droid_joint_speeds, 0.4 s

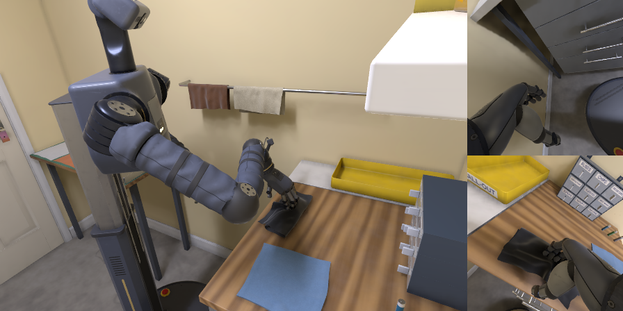R joints 55 18 -84 100 27 -95 114, 495 -13 177, -4 19 -98, 84 -53 -14, 68, tips 15 5 125, 22 88 126, 4 89 125, -13 89 122, -27 87 110. L joints -35 47 -29 118 -4 -50 56, 201 260 3, -26 0 -97, -97 0 26, 85, tips 15 3 125, 21 -97 125, 4 -96 125, -13 -97 122, -27 -95 107. Torso joints 830. Base. Camera 321 -833 768, 2 90 -44, 99 -6 -8

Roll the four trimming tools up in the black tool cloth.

[0.07, 0.05, -0.01, -0.08, 0.07, 0.11, -0.05, 0.29, 0.000, 0.000, 0.000, 0.000, 0.000, 0.000, 0.000, 0.000, 0.000, 0.000, 0.000, 0.000, 0.000, 0.000, 0.000, 0.00, 0.00, 0.00, 0.01, 0.00, 0.00, 0.00, 0.12, 0.000, 0.000, 0.000, 0.000, 0.000, 0.000, 0.000, 0.000, 0.000, 0.000, 0.000, 0.000, 0.000, 0.000, 0.000, -0.001, 0.000, 0.000, 0.000]
